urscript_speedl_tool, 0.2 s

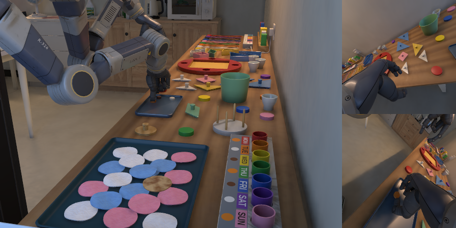R -61 372 1148, -1 100 0, 3 0 100, 15, tips 18 26 107, 17 68 108, 7 43 74, -10 41 66, -21 39 60. L -72 242 1411, 0 100 0, -99 0 -14, 45, tips 16 -17 124, 24 -77 126, 6 -77 125, -10 -41 66, -21 -39 59. Base. Camera 384, 0 35 94, 100 1 0

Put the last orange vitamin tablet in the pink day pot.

speedl(in_tool([-0.002, -0.001, 0.033, 0.00, 0.00, 0.00]), a=5) # right
rq_move(231) # right
set_thumb([-0.001, 0.022, -0.002]) # right
set_index([0.004, -0.024, -0.002]) # right
set_middle([0.000, 0.000, 0.000]) # right
set_ring([0.000, 0.000, 0.000]) # right
set_little([0.000, 0.000, 0.000]) # right
speedl(in_tool([0.000, 0.000, 0.000, 0.00, 0.00, 0.00]), a=5) # left
rq_move(137) # left
set_thumb([0.000, 0.000, 0.000]) # left
set_index([0.000, 0.000, 0.000]) # left
set_middle([0.000, 0.000, 0.000]) # left
set_ring([0.000, 0.000, 0.000]) # left
set_little([0.000, 0.000, 0.000]) # left
set_base([0.000, 0.000, 0.00])
